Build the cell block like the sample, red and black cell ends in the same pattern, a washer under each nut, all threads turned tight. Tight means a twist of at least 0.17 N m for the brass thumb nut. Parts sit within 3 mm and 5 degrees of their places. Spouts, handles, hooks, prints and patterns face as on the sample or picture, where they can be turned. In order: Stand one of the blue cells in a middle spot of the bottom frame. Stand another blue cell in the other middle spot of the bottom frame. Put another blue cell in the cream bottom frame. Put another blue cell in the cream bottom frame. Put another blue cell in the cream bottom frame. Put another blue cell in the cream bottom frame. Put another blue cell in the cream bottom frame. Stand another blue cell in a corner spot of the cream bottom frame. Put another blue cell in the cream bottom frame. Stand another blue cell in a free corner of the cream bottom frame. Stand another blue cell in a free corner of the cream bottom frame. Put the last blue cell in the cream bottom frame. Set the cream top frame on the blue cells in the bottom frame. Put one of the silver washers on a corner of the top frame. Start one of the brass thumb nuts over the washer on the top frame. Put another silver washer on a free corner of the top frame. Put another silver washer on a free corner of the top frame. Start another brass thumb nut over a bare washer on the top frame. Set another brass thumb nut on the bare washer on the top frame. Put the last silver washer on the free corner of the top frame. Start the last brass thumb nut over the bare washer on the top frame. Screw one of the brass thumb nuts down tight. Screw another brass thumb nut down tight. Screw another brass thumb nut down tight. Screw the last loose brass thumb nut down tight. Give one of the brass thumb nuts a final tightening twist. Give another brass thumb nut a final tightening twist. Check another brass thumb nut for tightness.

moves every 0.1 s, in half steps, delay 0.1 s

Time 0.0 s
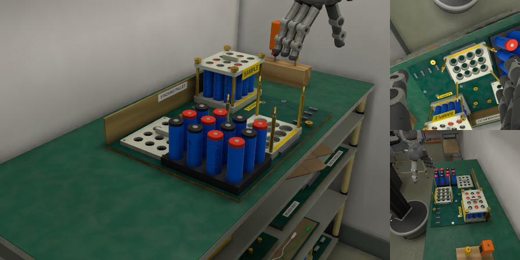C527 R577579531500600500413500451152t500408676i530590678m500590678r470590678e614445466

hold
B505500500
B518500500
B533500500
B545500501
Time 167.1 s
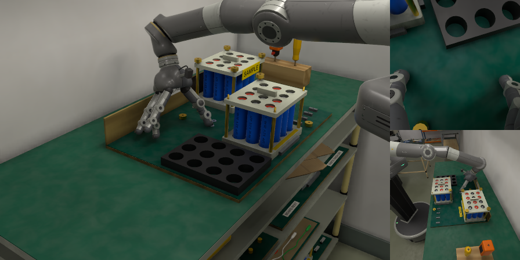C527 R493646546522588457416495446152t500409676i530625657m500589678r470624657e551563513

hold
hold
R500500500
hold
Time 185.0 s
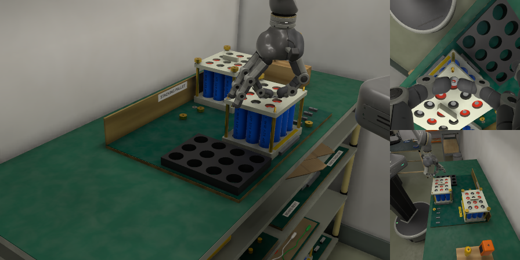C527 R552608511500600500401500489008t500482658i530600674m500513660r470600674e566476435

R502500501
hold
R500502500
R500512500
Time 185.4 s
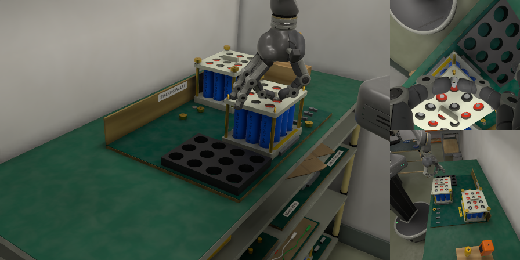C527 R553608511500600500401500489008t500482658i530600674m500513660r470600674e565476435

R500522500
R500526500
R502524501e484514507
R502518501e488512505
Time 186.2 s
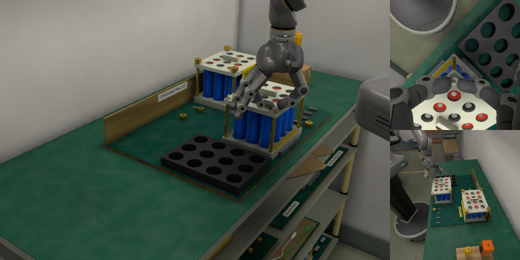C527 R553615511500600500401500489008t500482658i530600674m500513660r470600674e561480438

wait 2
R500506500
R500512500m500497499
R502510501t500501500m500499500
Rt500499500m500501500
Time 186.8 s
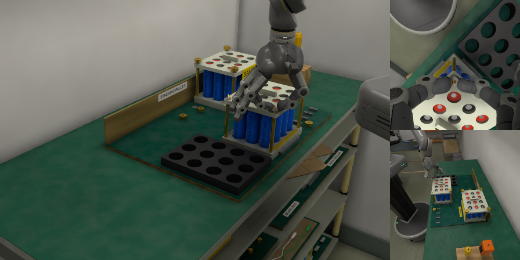C527 R553617511500600500401500489008t500482658i530600674m500514660r470600674e560481439

Rt500497500m500502500
Rt500496500m500504500
R498500499t500496500i500509495m500506500r500509495
Ri500515491r500516490
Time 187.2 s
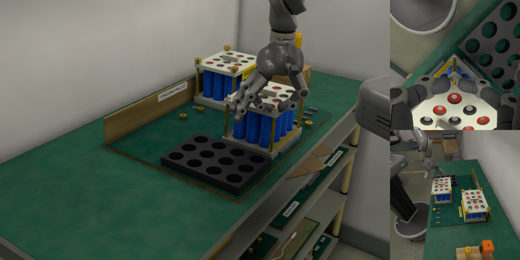C527 R553617511500600500401500489013t500480658i530600674m500516660r470600674e560481439

R500500500i500516490r500516489
Ri500515490r500514490
Ri500511491r500511492
Ri500508494r500508494
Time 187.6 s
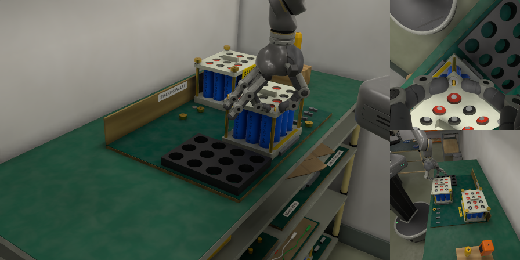C527 R553617511500600500401500489019t500478658i530618662m500520660r470619662e560481439

hold
Rr500502498
Ri500501499
hold
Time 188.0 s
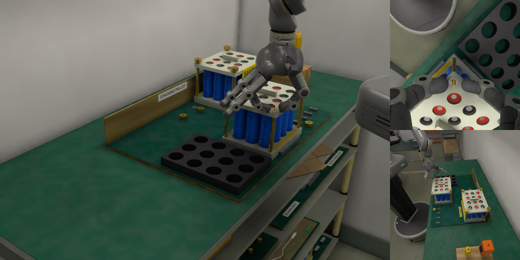C527 R553617511500600500401500489019t500477658i530624657m500520660r470624657e560481439

R499498502500498500500t500496500m500504500
R494484506500496500500t500494500m500507500
R484472516500492500500
R462470536499480502500e499498518
R442476559499468502500e485508537
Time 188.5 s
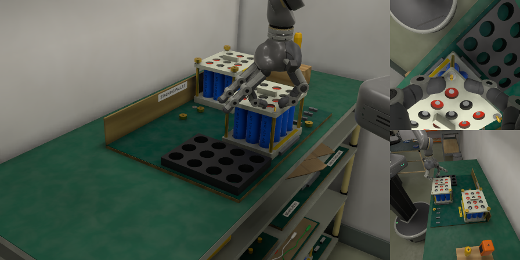C527 R550613513500600500401500484030t500473658i530625657m500526660r470625657e561480440

R429484572500462500500e475516553
R424492576500460500500e470524562
R424498576499460502500e468528565
R424500576501460503500e472532567
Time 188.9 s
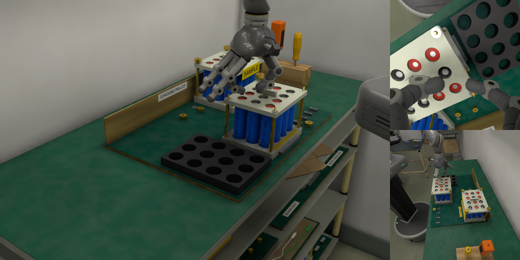C527 R536610527500600499409500459032t500472658i530625657m500527660r470625657e556483450

R422500577501458503500e475534566
R423500575501458503500e477538570
R424500576501458503500e479540571
R424500576501460503500e482546573
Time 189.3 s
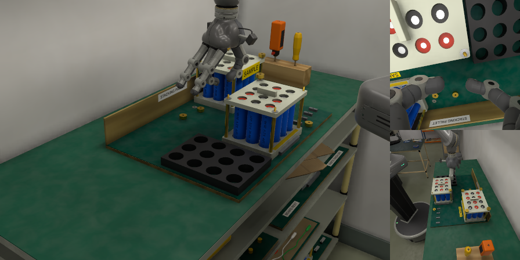C527 R517610546500600498429499430032t500472658i530625657m500527660r470625657e549494469

R423506575501460503500e483554576
R427518573501460503500e483564579
R433542565501464503500e484574574
R444566555500470504500e486582571
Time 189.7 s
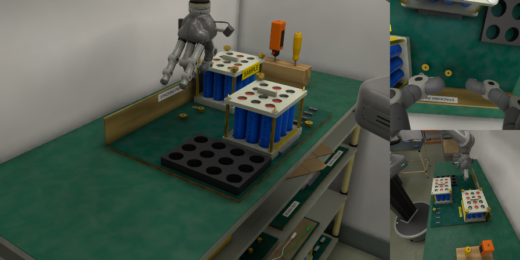C527 R501613562500600498454498411032t500472658i530625657m500527660r470625657e545508486

R461586538501480503500e485582552
R478600522501490503500e487576537
R489602507501496503500e491564523
R496594502e493554512
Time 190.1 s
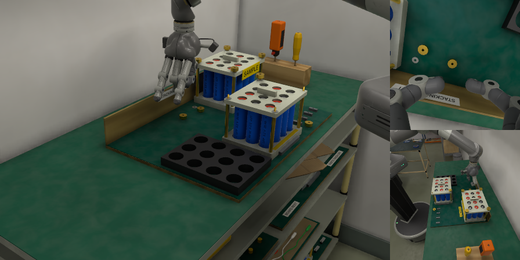C527 R493632569500600497466497406032t500472658i530625657m500527660r470625657e543526496

R500570500
R501544498
R501520498
hold
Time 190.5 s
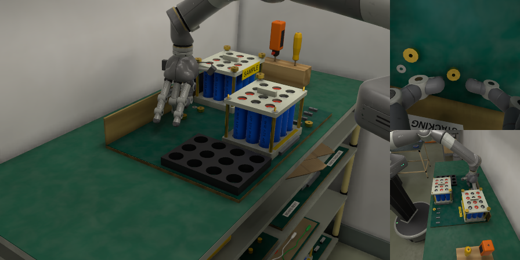C527 R493646569500600497466497406032t500472658i530625657m500527660r470625657e542532497

R500500500
hold
R500502500
R503510499
R503520499
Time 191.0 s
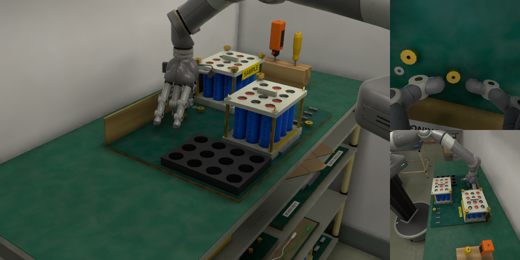C527 R493646569499600497466497406032t500472658i530625657m500527660r470625657e542533497

R502522501
R502518501t500506500m500495500
R502514501t500507500
R500508500m500495500
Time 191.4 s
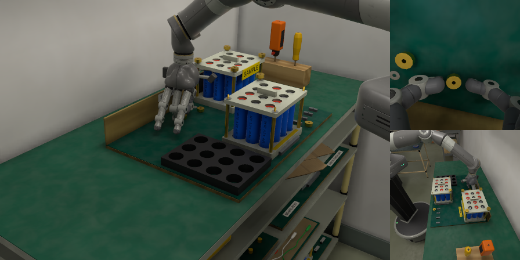C527 R494650569499600497466497406031t500472658i530625657m500526660r470625657e542535498

Rm500495500
R500500500t500502500m500495500
Rt500498499m500498498
Rt500501498i500495504m500494496r500495504
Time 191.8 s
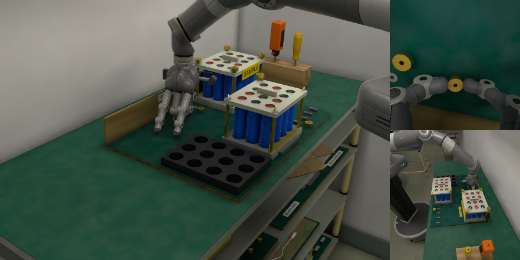C527 R494651569499600497466497406020t500478658i530625657m500521661r470625657e542536498

Rt500504497i500493506m500490495r500493506
Rt500505497i500493506m500490496r500493506
Rt500507497i500492506m500490496r500492506
Ri500492506r500492506
